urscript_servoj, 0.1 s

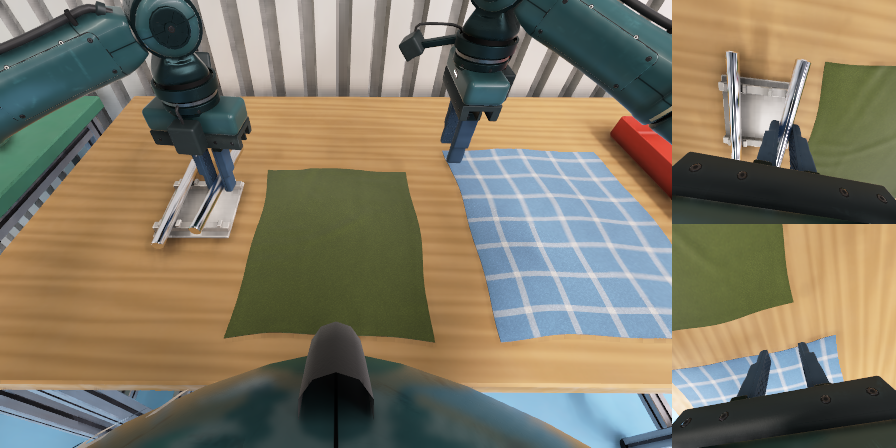R joints 82 32 -66 84 81 -109 -39, 521 -175 80, 1 0 -100, 100 -3 1, 38. L joints 83 39 -73 99 87 -103 52, 469 169 55, -1 -1 -100, -12 -99 1, 15. Torso joints 264. Base. Head 0 49. Camera 107 0 369, 66 0 -75, 0 -100 0
servoj([1.4391, 0.5622, -1.1479, 1.4748, 1.4157, -1.9021, -0.6781]) # right
rq_move(166) # right
servoj([1.4504, 0.6809, -1.2735, 1.7272, 1.5212, -1.8012, 0.9088]) # left
rq_move(220) # left
set_torso([0.264])
set_base([0.000, 0.000, 0.0000])
set_head([0.0000, 0.8489])

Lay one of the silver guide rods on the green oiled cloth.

servoj([1.4324, 0.5646, -1.1500, 1.4789, 1.4121, -1.8957, -0.6776]) # right
servoj([1.4660, 0.5954, -1.2839, 1.7044, 1.5234, -1.8073, 0.6939]) # left
rq_move(254) # left
set_torso([0.268])
